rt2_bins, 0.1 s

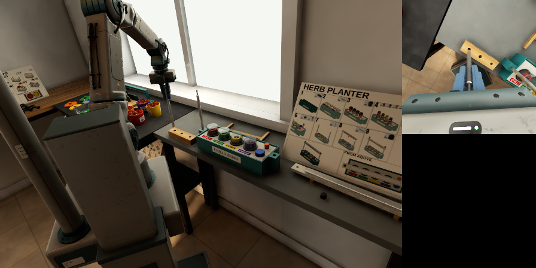R 496 -212 216, 1 0 -100, -39 -92 0, 11. Base. Camera -617 -125 624, 85 -17 -50, -27 -95 -14

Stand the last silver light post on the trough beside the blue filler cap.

0 121 125 141 128 128 128 255 128 128 128
